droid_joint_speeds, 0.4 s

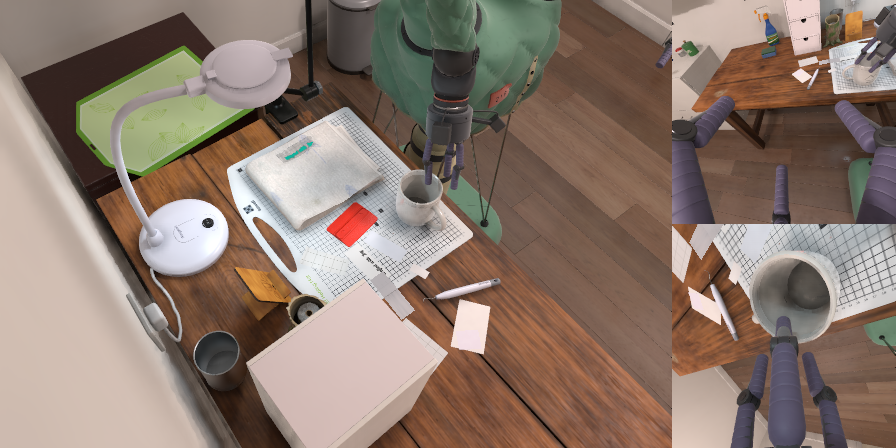R joints 30 -18 58 131 31 -31 24, 278 -305 114, 36 -22 -91, -93 -4 -36, 46. L joints 13 11 28 111 70 54 44, 464 50 311, 22 -90 -36, -93 -31 19, 102. Torso joints 253. Camera 664 -863 960, -42 32 -85, 59 81 1

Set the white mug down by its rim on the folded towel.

[0.07, 0.06, 0.12, -0.13, -0.15, -0.04, 0.09, 0.63, 0.00, 0.00, 0.00, 0.00, 0.00, 0.00, 0.00, 0.00, 0.000]
